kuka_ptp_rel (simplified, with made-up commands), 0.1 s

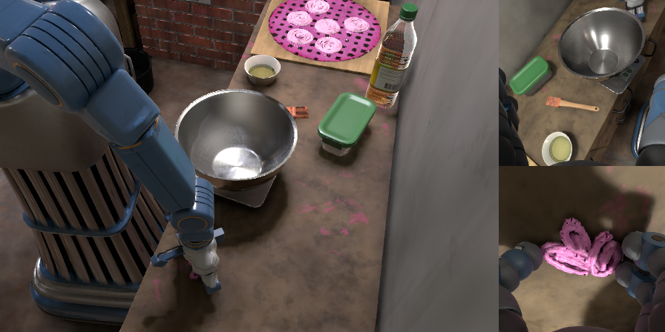R joints 26 62 -7 95 140 -17 69, 427 -349 21, 0 1 -100, -50 86 1, 61, tips 0 -43 112, 15 40 113, -15 41 113. L joints 7 12 -18 145 -97 -45 93, 363 132 354, 45 -73 -51, -89 -39 -23, 115, tips 0 72 116, 15 -71 117, -15 -71 117. Torso joints 322. Camera 548 -742 858, -5 61 -79, 100 10 1

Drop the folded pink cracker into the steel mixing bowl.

R: PTP_REL {A1 -0.82, A2 0.22, A3 -0.98, A4 0.23, A5 -0.23, A6 0.88, A7 0.80}
R: GRIP(38.8)
R: SET_thumb({thumb_x 0.0, thumb_y 3.2, thumb_z 0.0})
R: SET_index({index_x 0.0, index_y -3.3, index_z -0.1})
R: SET_middle({middle_x 0.0, middle_y -3.3, middle_z -0.1})
